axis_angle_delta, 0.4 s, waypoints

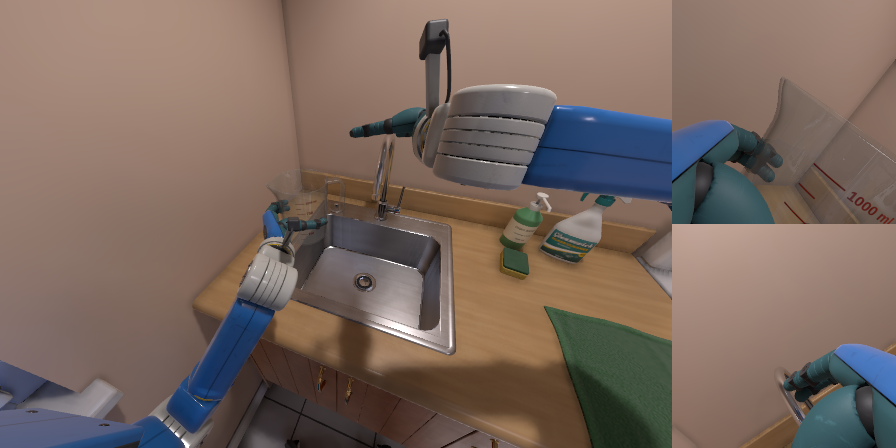R 541 -63 440, 69 67 -28, 67 -74 -11, 96, tips 15 -12 123, 21 106 124, 4 106 125. L 565 98 244, 83 -52 -22, -53 -85 -1, 96, tips 15 15 121, 20 -105 122, 4 -101 126. Base. Camera 138 0 556, 78 3 -63, 4 -100 0

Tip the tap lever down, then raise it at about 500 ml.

right position: 0.1 0.6 0.0; rotation: -0.95 0.08 0.31 0.3; index: 0.0 0.0 0.0
left position: 0.0 0.5 -0.1; rotation: -0.97 0.10 0.24 0.3; gripper: 8.8; thumb: -0.1 -1.0 0.2; index: 0.0 0.4 0.2; middle: 0.1 1.5 0.0
base: 0.0 0.1 0.0
